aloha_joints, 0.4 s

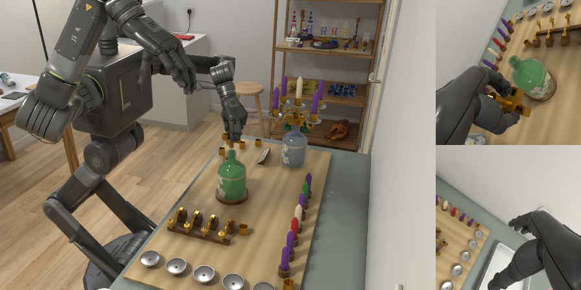R joints 116 57 -53 87 80 -115 25, 430 -378 1310, 0 0 -100, 100 0 0, 96, tips 15 -12 123, 21 106 124, 4 106 125, -13 107 122, -28 104 102. L joints 74 46 -70 124 64 -70 31, 414 81 959, 0 0 -100, -71 71 0, 29, tips 15 -26 124, 23 -71 125, 7 -70 125, -10 -42 56, -22 -42 51. Torso joints 285. Base. Camera 805 -1046 1571, -32 82 -48, 93 36 -2
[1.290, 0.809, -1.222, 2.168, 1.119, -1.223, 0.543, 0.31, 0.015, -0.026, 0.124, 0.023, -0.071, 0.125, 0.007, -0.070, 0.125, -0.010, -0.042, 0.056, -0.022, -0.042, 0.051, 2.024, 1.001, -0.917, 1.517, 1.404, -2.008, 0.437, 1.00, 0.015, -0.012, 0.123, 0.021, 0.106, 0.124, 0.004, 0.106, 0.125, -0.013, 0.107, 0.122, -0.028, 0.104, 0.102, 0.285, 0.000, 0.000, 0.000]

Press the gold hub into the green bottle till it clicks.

[1.432, 0.514, -1.205, 1.958, 1.152, -1.348, 0.603, 0.15, 0.021, -0.070, 0.102, 0.021, -0.047, 0.117, 0.005, -0.047, 0.115, -0.010, -0.042, 0.056, -0.021, -0.042, 0.051, 2.024, 1.002, -0.917, 1.517, 1.405, -2.008, 0.438, 1.00, 0.015, -0.012, 0.123, 0.021, 0.106, 0.124, 0.004, 0.106, 0.125, -0.013, 0.107, 0.122, -0.028, 0.104, 0.102, 0.285, 0.000, 0.000, 0.000]
